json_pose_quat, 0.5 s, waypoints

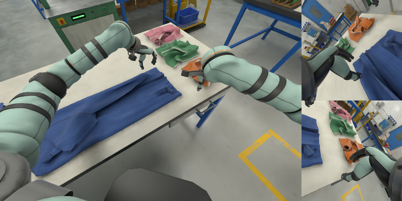R 547 -75 909, 1 0 -100, 99 -11 1, 49, tips 12 8 104, 18 70 105, 3 70 105. L 626 168 898, 0 0 -100, -73 68 0, 49, tips 13 -9 104, 18 -70 105, 4 -70 105. Base. Head 14 46. Camera 164 20 1306, 53 17 -83, 24 -97 -4
{"right": {"position": [0.547, -0.075, 0.909], "rotation": [0.003, 0.746, 0.666, 0.003], "gripper": 0.049, "thumb": [0.012, 0.008, 0.104], "index": [0.018, 0.070, 0.105], "middle": [0.003, 0.070, 0.105]}, "left": {"position": [0.626, 0.168, 0.898], "rotation": [0.002, 0.400, -0.917, 0.002], "gripper": 0.049, "thumb": [0.013, -0.009, 0.104], "index": [0.018, -0.070, 0.105], "middle": [0.004, -0.070, 0.105]}, "base": [0.000, 0.000, 0.000], "head": [0.250, 0.801]}

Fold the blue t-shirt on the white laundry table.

{"right": {"position": [0.541, 0.013, 0.861], "rotation": [0.000, 0.826, 0.564, -0.001], "thumb": [0.013, 0.008, 0.104]}, "left": {"position": [0.675, 0.163, 0.850], "rotation": [0.000, 0.384, -0.923, 0.001], "thumb": [0.013, -0.008, 0.104]}}
